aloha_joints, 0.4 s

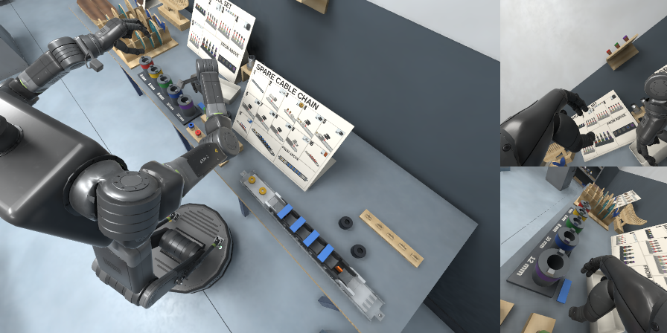R joints 52 0 -48 62 50 -66 -22, 548 82 81, 0 -1 -100, 47 88 -1, 70, tips 15 4 124, 24 90 126, 6 90 125, -10 41 66, -21 39 60. L joints 28 57 -23 138 18 -54 50, 470 201 339, 68 -19 -71, -68 18 -71, 41, tips 15 -19 124, 24 -75 125, 6 -74 125, -10 -40 66, -22 -39 59. Torso joints 398. Base. Camera 6 -483 817, 39 25 -88, 48 -88 -3
[0.484, 1.000, -0.410, 2.410, 0.322, -0.951, 0.869, 0.42, 0.015, -0.019, 0.124, 0.024, -0.075, 0.125, 0.006, -0.074, 0.125, -0.010, -0.040, 0.066, -0.022, -0.039, 0.059, 0.913, 0.000, -0.832, 1.077, 0.866, -1.150, -0.382, 0.73, 0.015, 0.004, 0.124, 0.024, 0.090, 0.126, 0.006, 0.090, 0.125, -0.010, 0.041, 0.066, -0.021, 0.039, 0.060, 0.398, 0.000, 0.000, 0.000]

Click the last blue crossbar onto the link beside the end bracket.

[0.484, 1.000, -0.410, 2.409, 0.322, -0.950, 0.869, 0.43, 0.015, -0.018, 0.124, 0.024, -0.075, 0.125, 0.006, -0.075, 0.125, -0.010, -0.040, 0.065, -0.022, -0.039, 0.060, 0.917, -0.019, -0.872, 0.986, 0.965, -1.100, -0.549, 0.73, 0.015, 0.004, 0.124, 0.024, 0.090, 0.126, 0.006, 0.089, 0.125, -0.010, 0.041, 0.066, -0.021, 0.040, 0.060, 0.398, 0.000, 0.000, 0.000]
